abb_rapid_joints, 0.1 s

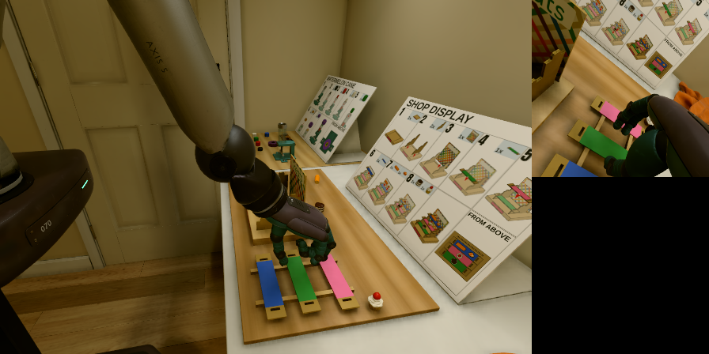R joints 15 39 9 121 1 -17 -10, 509 -29 60, -1 0 -100, 100 -1 -1, 37, tips 15 21 124, 24 73 125, 6 73 125, -10 40 66, -22 39 59. Torso joints 670. Base. Camera 388 -365 392, 17 88 -45, 98 -19 0
MoveAbsJ [15.2,39.2,9.0,121.4,0.6,-16.7,-10.1], vmax, fine, tool0;
g_MoveTo 37.3;
Set_thumb [15.0,20.7,124.3];
Set_index [23.5,73.0,125.1];
Set_middle [6.0,72.9,125.2];
Set_ring [-9.8,39.9,66.5];
Set_little [-21.5,38.9,59.5];
Set_torso [669.7];
Set_base [0.0,0.0,0.0];

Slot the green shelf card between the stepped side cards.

MoveAbsJ [15.3,39.8,9.1,121.3,0.8,-17.3,-10.2], vmax, fine, tool0;
g_MoveTo 37.2;
Set_thumb [15.2,20.6,124.3];
Set_index [23.5,73.1,125.1];
Set_middle [5.9,73.0,125.2];
Set_ring [-9.9,39.9,66.3];
Set_little [-21.3,38.9,59.5];
Set_base [-0.1,0.0,0.0];
